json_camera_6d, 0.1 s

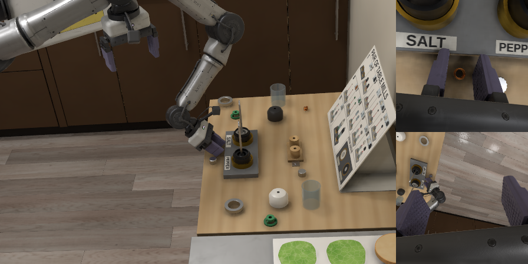R -147 -169 1435, 11 81 57, -89 34 -31, 94. L 68 50 2127, 77 57 27, -15 58 -80, 33. Base. Camera 2127, -11 -81 -57
{"right": {"position": [-0.147, -0.169, 1.435], "rotation": [0.445, 0.472, -0.761, -0.889, 0.338, -0.310], "gripper": 0.094}, "left": {"position": [0.068, 0.050, 2.127], "rotation": [0.615, -0.576, -0.538, -0.154, 0.582, -0.799], "gripper": 0.033}, "base": [0.000, 0.000, 0.000]}

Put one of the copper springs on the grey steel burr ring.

{"right": {"position": [-0.147, -0.169, 1.435], "rotation": [0.445, 0.472, -0.761, -0.889, 0.337, -0.310], "gripper": 0.094}, "left": {"position": [0.068, 0.050, 2.127], "rotation": [0.616, -0.575, -0.539, -0.156, 0.582, -0.798], "gripper": 0.007}, "base": [0.000, 0.000, 0.000]}
